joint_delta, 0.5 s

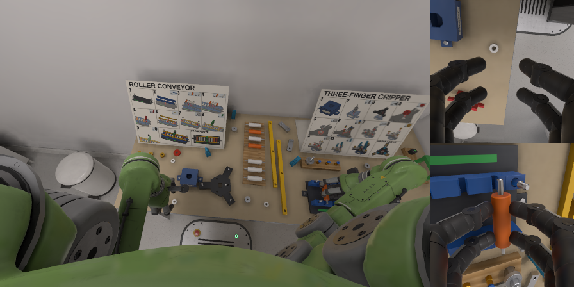R joints 53 -20 57 62 129 153 -23, 310 -420 71, 0 33 -94, 0 94 33, 13, tips 19 -15 146, 18 14 146, -18 15 146, -18 -15 146. L joints -7 -66 53 127 62 -150 73, 216 179 161, 0 0 -100, -100 -6 0, 33, tips 18 25 146, 18 -25 147, -18 -25 147, -18 25 147. Torso joints 758. Base. Camera 95 4 806, 47 4 -88, 8 -100 0

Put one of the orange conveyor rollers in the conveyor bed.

R496523446520534458541487t500515494i500478490m500479490r500522489 L500500500500500500500499t500500499i500500499m500500499r500500499 B500500500
